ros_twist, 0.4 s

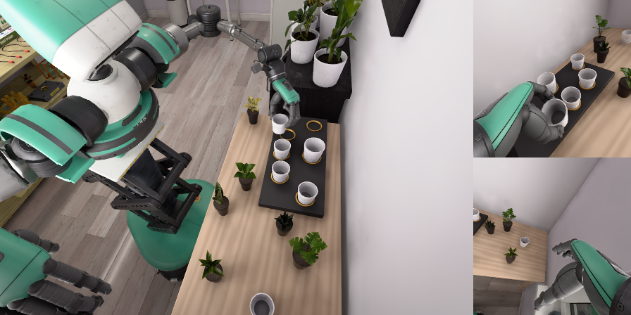R 372 -380 363, 2 14 -99, 99 -15 0, 96, tips 15 -12 123, 21 106 124, 4 106 125, -13 107 122, -28 104 102. L 497 262 119, -8 -34 -94, -97 25 -1, 48, tips 15 -15 124, 24 -78 125, 6 -77 125, -10 -41 58, -22 -41 52. Camera 645 -356 723, -30 54 -79, 91 40 -7

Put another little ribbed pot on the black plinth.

right_twist: {linear: {x: 0.000, y: 0.000, z: 0.000}, angular: {x: 0.00, y: 0.00, z: 0.00}}
right_gripper: {position: 0.096}
right_thumb: {thumb_x: 0.000, thumb_y: 0.000, thumb_z: 0.000}
right_index: {index_x: 0.000, index_y: 0.000, index_z: 0.000}
right_middle: {middle_x: 0.000, middle_y: 0.000, middle_z: 0.000}
right_ring: {ring_x: 0.000, ring_y: 0.000, ring_z: 0.000}
right_little: {little_x: 0.000, little_y: 0.000, little_z: 0.000}
left_twist: {linear: {x: 0.062, y: 0.062, z: -0.050}, angular: {x: 0.00, y: 0.00, z: 0.14}}
left_gripper: {position: 0.033}
left_thumb: {thumb_x: 0.000, thumb_y: 0.000, thumb_z: 0.000}
left_index: {index_x: 0.000, index_y: 0.000, index_z: 0.000}
left_middle: {middle_x: 0.000, middle_y: 0.000, middle_z: 0.000}
left_ring: {ring_x: 0.000, ring_y: 0.000, ring_z: 0.000}
left_little: {little_x: 0.000, little_y: 0.000, little_z: 0.000}
